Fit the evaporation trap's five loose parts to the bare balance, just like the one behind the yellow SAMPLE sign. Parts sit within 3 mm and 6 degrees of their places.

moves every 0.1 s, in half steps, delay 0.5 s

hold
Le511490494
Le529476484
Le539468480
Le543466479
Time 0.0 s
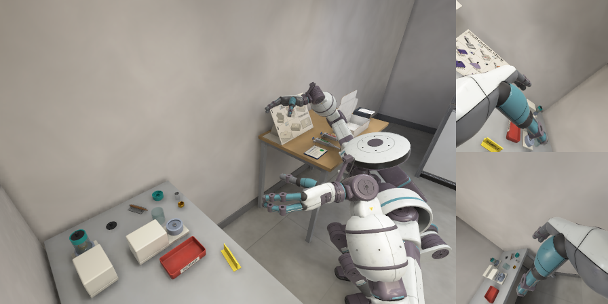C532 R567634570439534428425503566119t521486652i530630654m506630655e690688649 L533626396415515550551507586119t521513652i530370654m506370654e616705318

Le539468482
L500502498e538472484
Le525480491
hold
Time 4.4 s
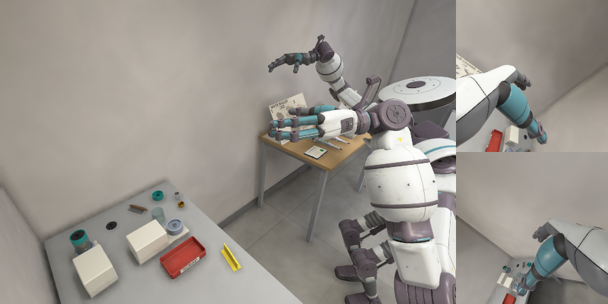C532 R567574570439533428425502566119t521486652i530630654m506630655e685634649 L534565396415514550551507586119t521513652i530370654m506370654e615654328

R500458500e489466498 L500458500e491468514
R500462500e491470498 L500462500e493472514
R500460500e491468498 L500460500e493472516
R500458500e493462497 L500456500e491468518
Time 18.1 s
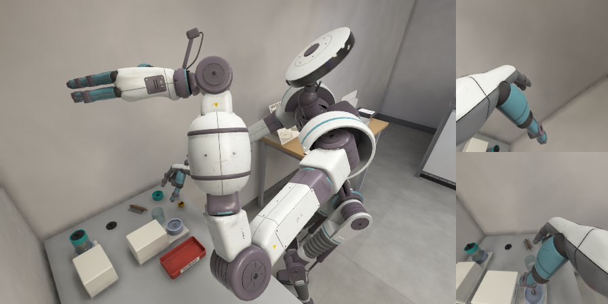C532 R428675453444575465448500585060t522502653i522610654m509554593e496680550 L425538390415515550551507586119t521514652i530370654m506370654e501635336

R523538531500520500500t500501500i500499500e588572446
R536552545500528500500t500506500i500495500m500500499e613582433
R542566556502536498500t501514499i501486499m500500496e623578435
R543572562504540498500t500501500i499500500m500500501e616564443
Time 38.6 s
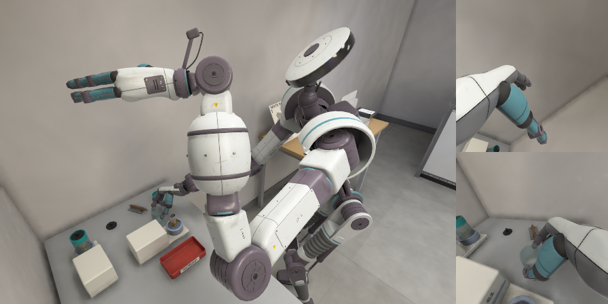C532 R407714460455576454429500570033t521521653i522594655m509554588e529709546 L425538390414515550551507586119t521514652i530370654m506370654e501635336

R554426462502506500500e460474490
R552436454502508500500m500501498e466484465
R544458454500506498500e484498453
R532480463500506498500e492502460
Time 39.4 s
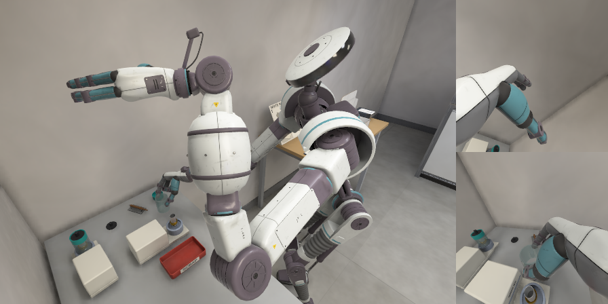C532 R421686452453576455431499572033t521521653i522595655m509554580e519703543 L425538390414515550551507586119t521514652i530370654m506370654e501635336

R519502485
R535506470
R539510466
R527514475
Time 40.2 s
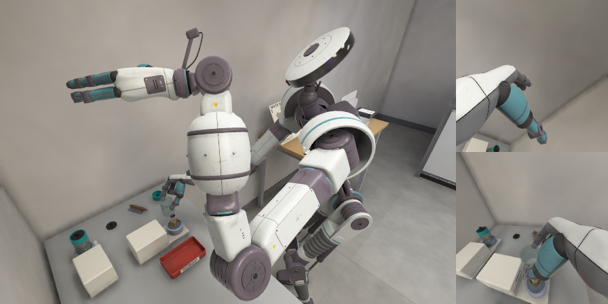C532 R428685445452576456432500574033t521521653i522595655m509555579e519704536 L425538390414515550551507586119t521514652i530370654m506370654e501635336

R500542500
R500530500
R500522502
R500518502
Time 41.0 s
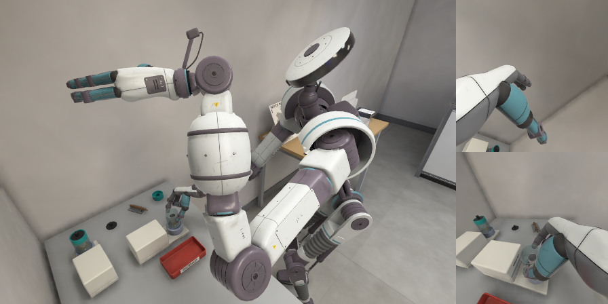C532 R431700442452576456432500574033t521521653i522595655m509555579e526709536 L425538390414515550551507586119t521514652i530370654m506370654e501635336

hold
hold
R500502500t500507499i501493499m500501500
R500502500500498500500t500503500i500497500
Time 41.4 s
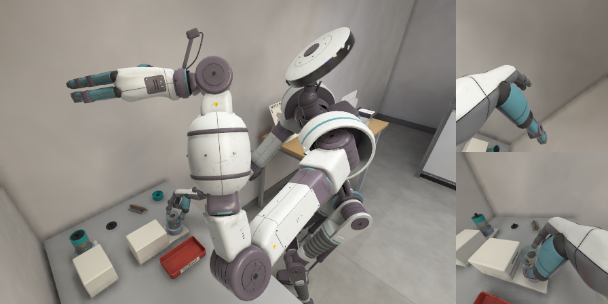C532 R431703442452576456432500574033t521521653i522595655m509555579e528710537 L425538390414515550551507586119t521514652i530370654m506370654e501635336

Rt500499500i500501500m500499500
Rm500499500
Rt500499500i500501500
Rt500499500
R500496500t500497500i500503500
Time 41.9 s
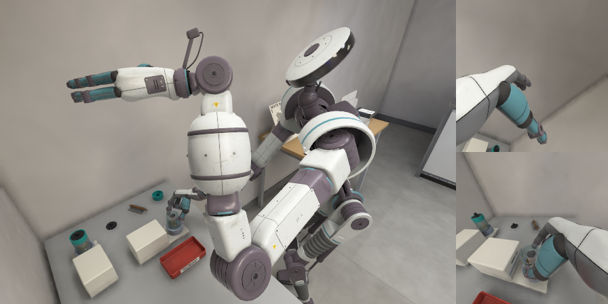C532 R431703442452576456432500574033t521521653i522595655m509555579e528710537 L425538390414515550551507586119t521514652i530370654m506370654e501635336

R500488500t500494500i500507500m500500504e490494500
R498470500t500491500i500509500m500500507e484490497
R498456504t500490500i500510500m500500507e480488497
R501442526500502500500t500490500i500508500m500500508e482486509
R504438554m500500507e487488529
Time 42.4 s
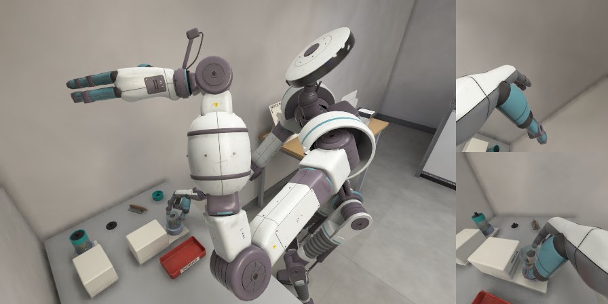C532 R431703442453576456432500573036t522519653i521597655m509554579e528710538 L425538390414515550551507586119t521514652i530370654m506370654e501635336

R498444582500504500500e494488552
R490460601e503490568
R483476609500504500500e511490578
R479494609500504500500e519492579
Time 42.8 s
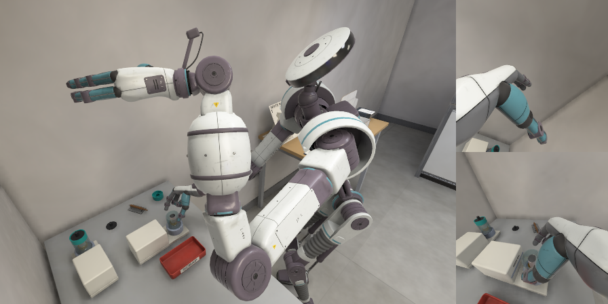C532 R431697443453576456432500573052t521509653i521608655m509554586e526709537 L425538390414515550551507586119t521514652i530370654m506370654e501635336

R473512605500506500500e527492577
R466526604500506500500e533492575
R462536600500508500500m500500501e535492569
R460544596500508500500e535494561
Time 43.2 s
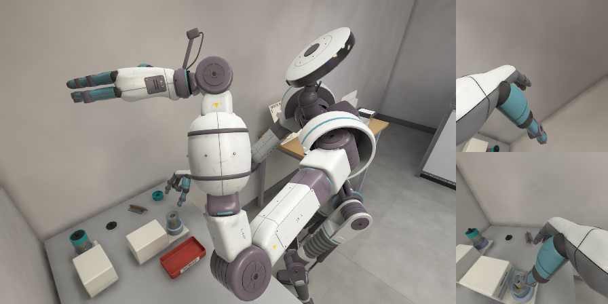C532 R430686460451576457433500575058t521504653i521611655m509554592e524706546 L426538390415515550551507586119t521514652i530370654m506370654e501635336

R458550590500508502500e532496553
R456556586500510502500e530496545
R453560580500510500500e523496533
R453564568500510500500e519498519
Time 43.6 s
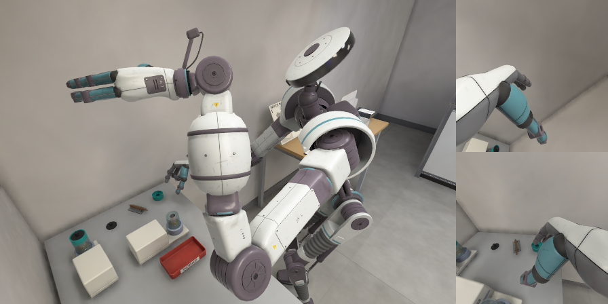C532 R424689481450576458436500577058t521504653i521611655m509554592e530705562 L425538390414515550551507586119t521514652i530370654m506370654e501635336

R458560544500508502500e510502506
R467550519500506502500
R482528505
R496510500502502500500
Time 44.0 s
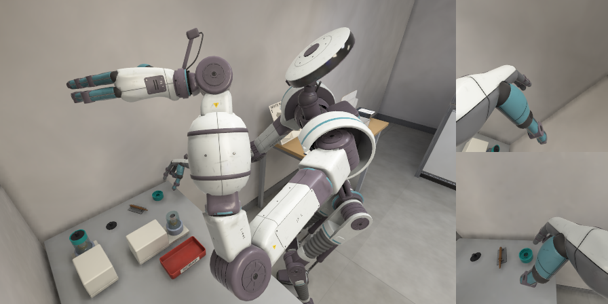C532 R415700500447576461441500581059t521504653i521611655m509554593e536703573 L425538390415515550551507586119t521514652i530370654m506370654e501635336

hold
hold
R483516489t500501500
R465534477t500504500i500497500
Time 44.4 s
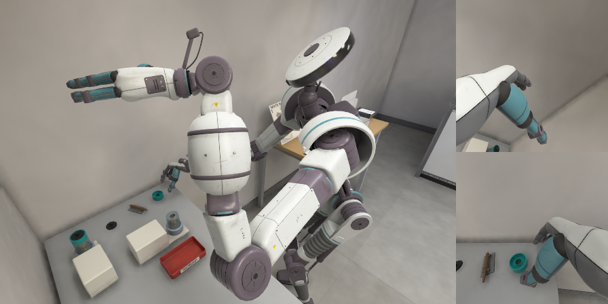C532 R407711508446576464445501584059t521504653i521611655m509554593e538703576 L425538390414515550551507586119t521514652i530370654m506370654e501635336

R459542472
R463536476t500504500i500496500
R469530479t500504500i500496500e481500475
R475524483t500504500i500496500e483500481
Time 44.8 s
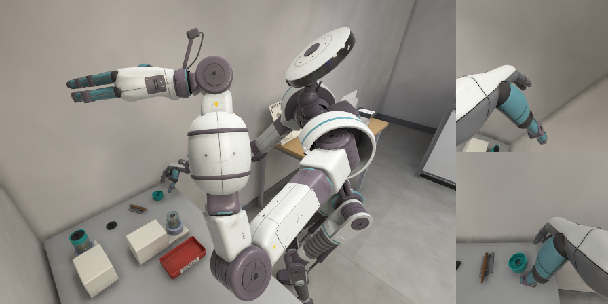C532 R407712508445576465445500584059t521504653i521611655m509554593e538704575 L426538390414515550551507586119t521514652i530370654m506370654e501635336

R486514491t500504500i500496500e491500488
Rt500504500i500496500e498500496
Rt500504500i500496500
R500500500t500504500i500496500
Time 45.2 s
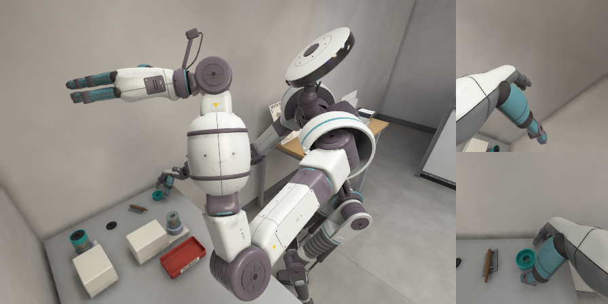C532 R399719503446576465445500584052t522508653i521607655m509554593e535705568 L425538390414515550551507586119t521514652i530370654m506370654e501635336

Rt500504500i500495500
Rt500504500i500495500
Rt500504500i500495500
Rt500504500i500495500
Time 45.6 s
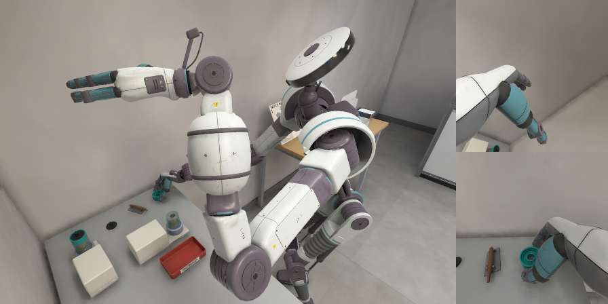C532 R397722501445576465445500584045t522513653i521602655m509554593e533705566 L425538390414515550551507586119t521514652i530370654m506370654e501635336

Rt500504500i501494500
Rt500501500i500497500
Rt500505499i500495499m500500498
Rt501509499i501492499m500499496
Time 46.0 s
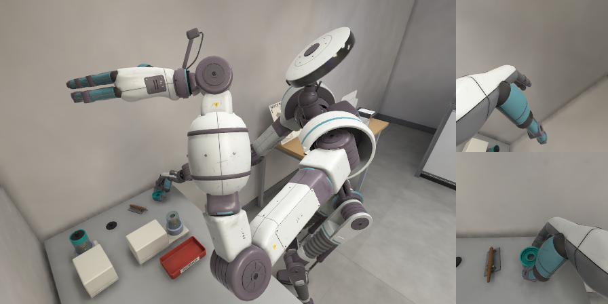C532 R397722501445576465445500584037t522518653i521596655m509554593e532705566 L425538390414515550551507586119t521514652i530370654m506370654e501635336

Ri501491499
Rt501511499i501490499m500500496
R500496500m500500496
R502474498m500500496
R504448494500498500500m500500496
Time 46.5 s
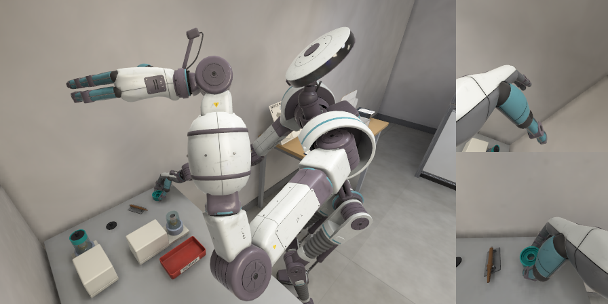C532 R397722501445576465445500584034t521519653i521593655m509554592e532705566 L425538390414515550551507586119t521514652i530370654m506370654e501635336

R513424473500494500500e480488501
R526416451500494500500i501490498m500500496e476488491
R537418428500494500500e473494477
R542428414500492500500m500501497e474500463
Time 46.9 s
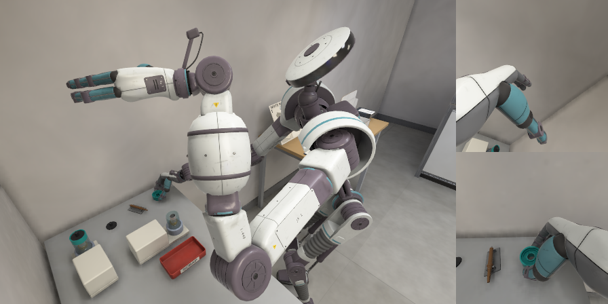C532 R397722501445576465445500584033t522520653i522593655m509554587e532705566 L425538390414515550551507586119t521514652i530370654m506370654e501635336

R548444406500492498500e478504455
R552454402500492498500e482506449
R554458402500492500500m500501498e484506447
R558460401500490500500e484506445
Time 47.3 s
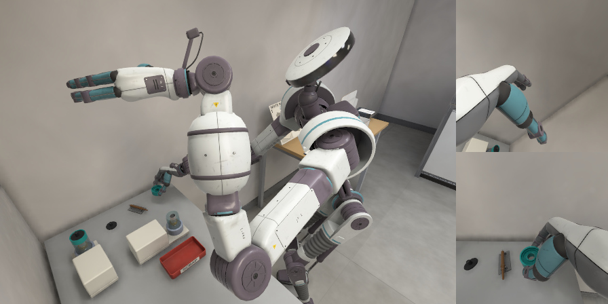C532 R400706494446576463443500582033t522520653i522593655m509554582e529703565 L425538390414515550551507586119t521514652i530370654m506370654e501635336

R558462403500490500500e486506445
R558466407500492500500e488504442
R549478422500492500500e492504452
R536492442e496504464
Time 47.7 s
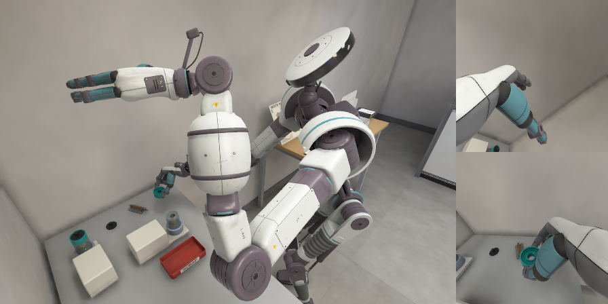C532 R410695475449576460438500579034t522520653i522593654m509555580e524703557 L425538390414515550551507586119t521514652i530370654m506370654e501635336

R519502469500496498500
hold
hold
R500500502
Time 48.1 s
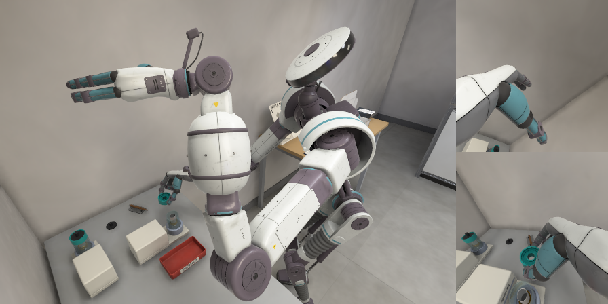C532 R422687456450575457434499575034t522520653i522593654m509556578e522705545 L425538390414515550551507586119t521514652i530370654m506370654e501635336

R502500498
R511504483
R521512469
R524518463
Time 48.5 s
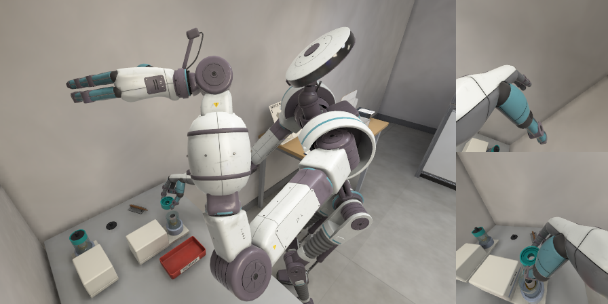C532 R426687450452576456432500574034t522520653i522593654m509556578e521705540 L425538390414515550551507586119t521514652i530370654m506370654e501635336

R519520469
R513520479e508506492
R508520490e506504500
R502516498e506504504
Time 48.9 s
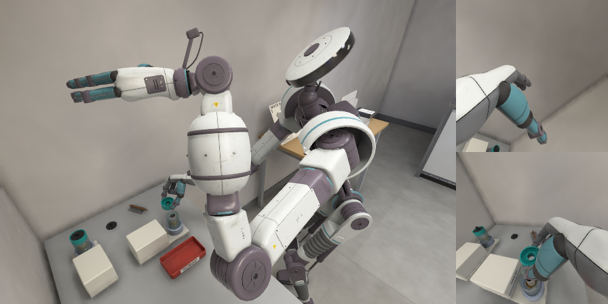C532 R427688448452576456432500573034t522520653i522593654m509556578e521705539 L425538390414515550551507586119t521514652i530370654m506370654e501635336

R500514500e506504504
R500512500e504504504
R500512500e504504504
R500510500e504502502
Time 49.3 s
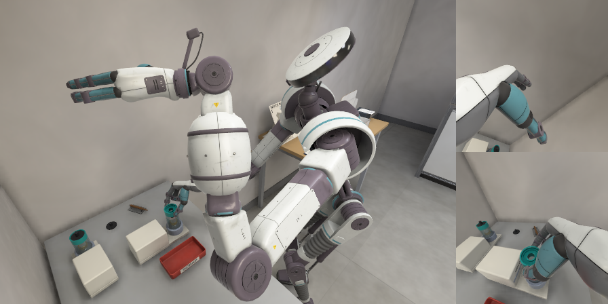C532 R431692442452576456432500574034t522520653i522593654m509556578e524707535 L425538390414515550551507586119t521514652i530370654m506370654e501635336

R500506500
hold
hold
R500500500
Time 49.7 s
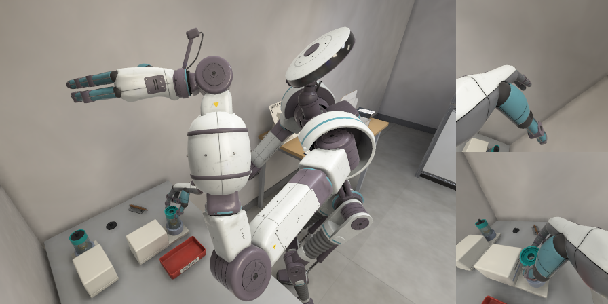C532 R431695442452576456432500573034t522520653i522593654m509556578e525708536 L425538390414515550551507586119t521514652i530370654m506370654e501635336

hold
Rt501508499i501493499
Rt500503500i500497500
Rt500499500i500501500
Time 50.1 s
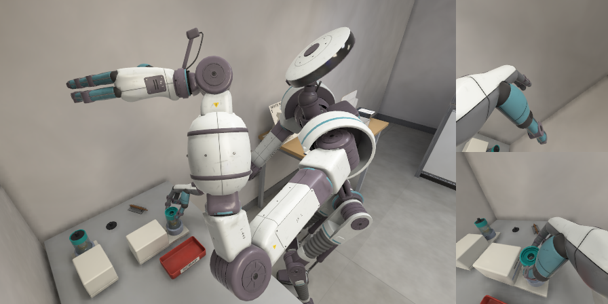C532 R431696442452576456432500573034t522520653i522593654m509556578e525708536 L425538390414515550551507586119t521514652i530370654m506370654e501635336

hold
Rt500499500
Rt500499500i500501500
Rt500497500i500503500
R500496500t500493500i500508500m500499504
R500488500t500495500m500499507
R500472500t500498500m500501509
R498456502500498500500m500500508
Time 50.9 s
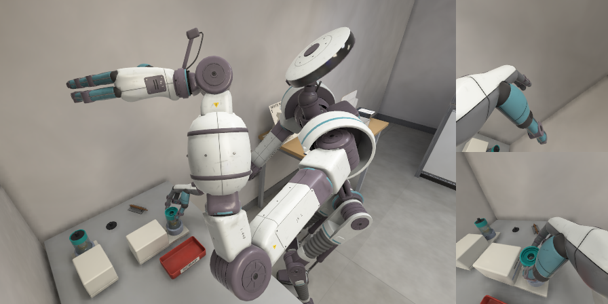C532 R431696442452576456432500573037t521518653i521595655m509556578e525709536 L425538390414515550551507586119t521514652i530370654m506370654e501635336

R481444513m500500507e470480505
R459440528498496502500m500499505e463472516
R434450539e461470524
R416466544498496502500e463470526
R402478542498496502500e465470524
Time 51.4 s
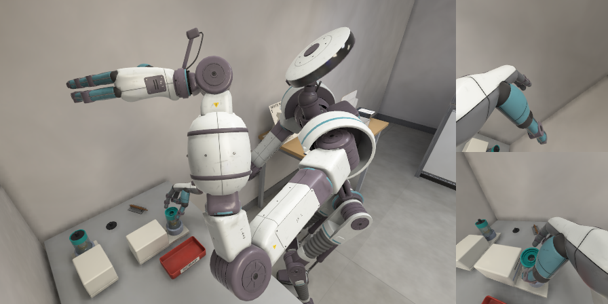C532 R431693442452576456432500573046t521513653i521602655m509555585e524708535 L425538390414515550551507586119t521514652i530370654m506370654e501635336

R400488540496496502500e469472521
R399506536e475476519
R399522532498498504500e481478517
R401538528498498504500e484482511
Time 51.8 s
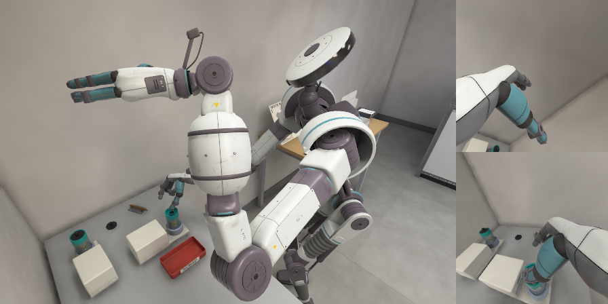C532 R424682447452575454431500572045t521513653i521602655m509554592e518703537 L426538390414515550551507586119t521514652i530370654m506370654e502635336

R403548524496498504500e486488507
R407558520e488490499
R409560518498498504500e486488493
R413562516498498504500e485486489
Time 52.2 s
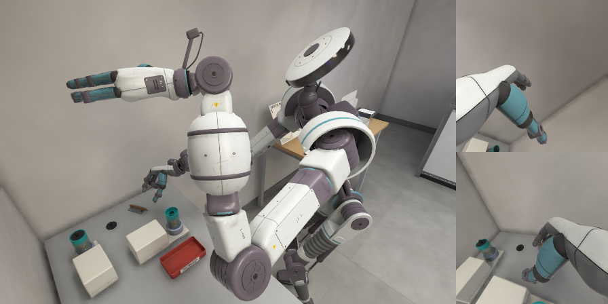C532 R404680455453574452429501570045t521513653i521603655m509554593e511697542 L425538390414515550551507586119t521514652i530370654m506370654e501635336

R415568516e483488485
R418568510498500504500e481486477
R426570505498500504500
R444562496
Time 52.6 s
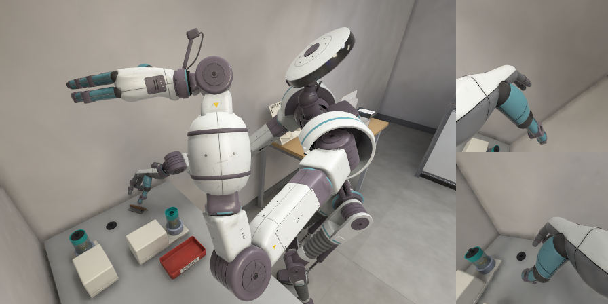C532 R384689460453573450428501569045t521513653i521603655m509554593e507694543 L425538390414515550551507586119t521514652i530370654m506370654e501635336

R464550494498500502500
R484530493
hold
hold
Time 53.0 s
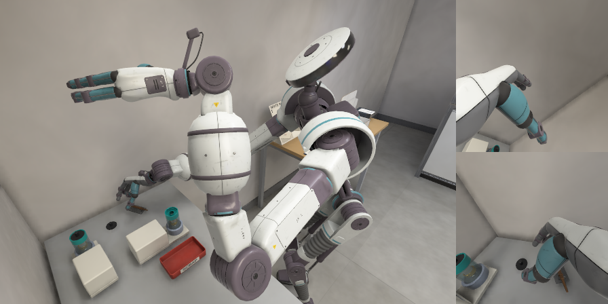C532 R366701463453571449427500568045t521513653i521603655m509554593e503690540 L425538390414515550551507586119t521514652i530370654m506370654e501635336

hold
hold
hold
R494508492t500503500i500496500
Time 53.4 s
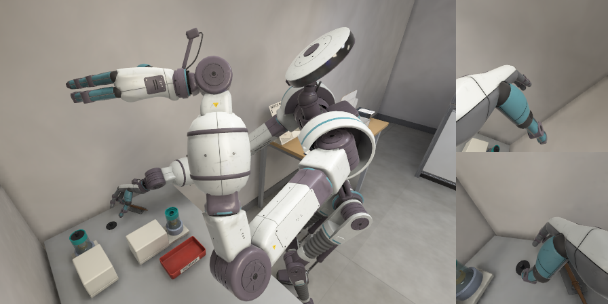C532 R357711462452570447426501568045t521513653i521603655m509554593e501689534 L425538390414515550551507586119t521514652i530370654m506370654e501635336

R489514484t500507500i500493500
R487518481t500510500i500490500
R487518481t500511500i501490500
R487518483t500510500i501489500
R487518485t500510500i501489500
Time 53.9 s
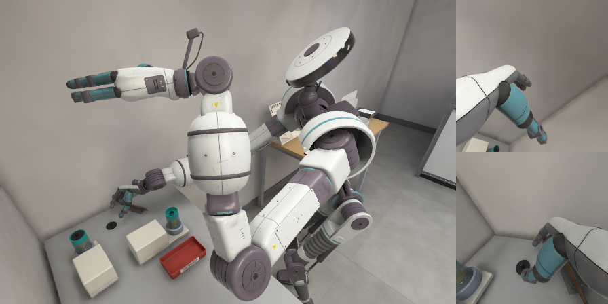C532 R358711462452570447427500568045t521513653i521603655m509554593e501689534 L425538390414515550551507586119t521514652i530370654m506370654e501635336

R487516485t500509500i500496500
R489514486t500503500i501496500
R489514488t500504500
R491514488t500502499i500496499m500500499e491490488
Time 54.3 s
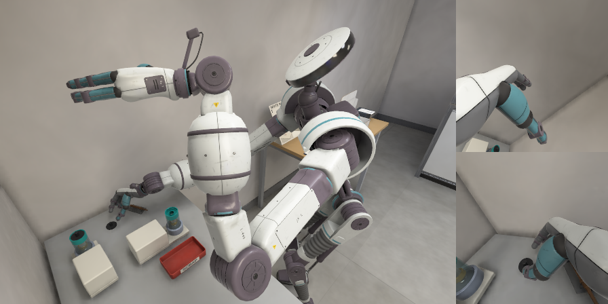C532 R355715459452570447426500568030t522523653i522592655m509554593e500688530 L425538390414515550551507586119t521514652i530370654m506370654e501635336

R492514490t500501500i500499500m499500500
R492512492t500502500i500499500
Rt500505499i500496499m500500499
Rt500501500i500501500m500500501
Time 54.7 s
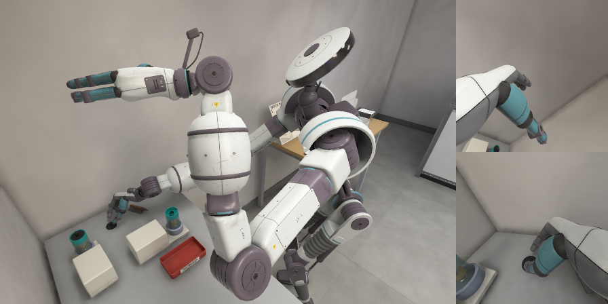C532 R353718455452570447426500568016t521533654i523584655m509554593e498686525 L425538390414515550551507586119t521514652i530370654m506370654e501635336

Rt500499500i500501501m500500501
hold
Rt500501500
R500504500t500504500i500496500
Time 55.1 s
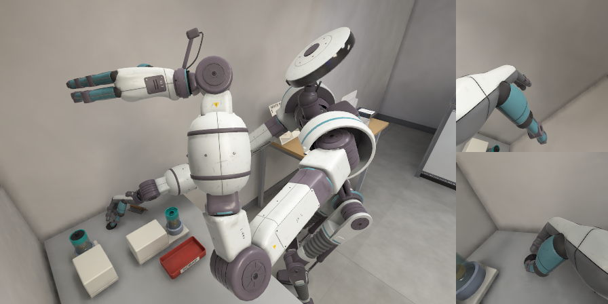C532 R351721453452570447426500568013t522535653i523581655m508554592e497685523 L425538390414515550551507586119t521514652i530370654m506370654e501635336

R502508500i501494500
R502508500t500504500i501494500
Rt500504500i501494500
Ri500494500
Rt499504500i500494500
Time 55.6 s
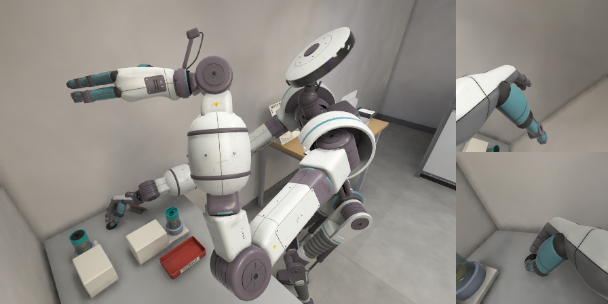C532 R351721453452570447427500568011t522537653i523581655m508554593e497685522 L425538390414515550551507586119t521514652i530370654m506370654e501635336

Rt500502499i500496498m500500499
Rt500506498i501494497m500500497
Rt501507497i501494497m500499496
Rt501508498i501493498m500500496
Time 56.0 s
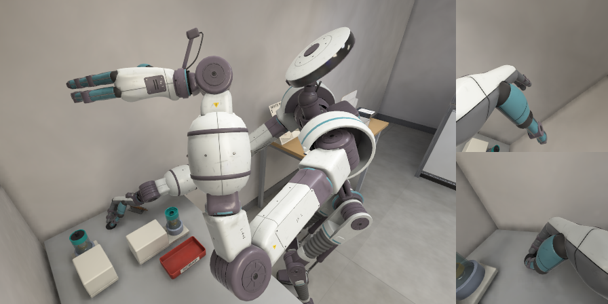C532 R351722453452570447427500568002t522541653i524574656m508554593e497685522 L425538390414515550551507586119t521514652i530370654m506370654e501635336

Rm500500496
Rm501500496
R500496500t500506498m501500496
R502478500
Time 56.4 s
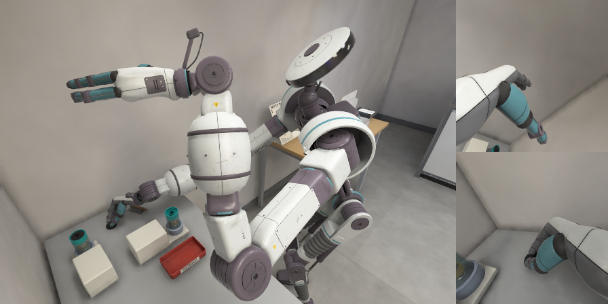C532 R351722453452570447427500568001t522542653i524572655m508554591e497685522 L425538390414515550551507586119t521514652i530370654m506370654e501635336

R506456500m500500496
R526434497
R548424492m500500496e513516533
R570422487e522522537
